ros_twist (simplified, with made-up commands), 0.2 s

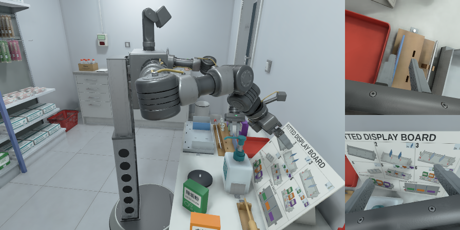R 473 -550 290, 70 0 -72, 0 -100 0, 110. L 533 -138 79, -10 -46 -88, -98 19 1, 26. Base. Camera 32 -1086 607, 13 92 -38, 99 -13 1

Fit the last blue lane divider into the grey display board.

right_twist: {linear: {x: 0.000, y: 0.000, z: 0.000}, angular: {x: 0.00, y: 0.00, z: 0.00}}
right_gripper: {position: 0.110}
left_twist: {linear: {x: 0.031, y: -0.012, z: -0.014}, angular: {x: -0.08, y: -0.01, z: -0.19}}
left_gripper: {position: 0.026}
cmd_vel: {linear: {x: 0.000, y: 0.000}, angular: {z: 0.00}}
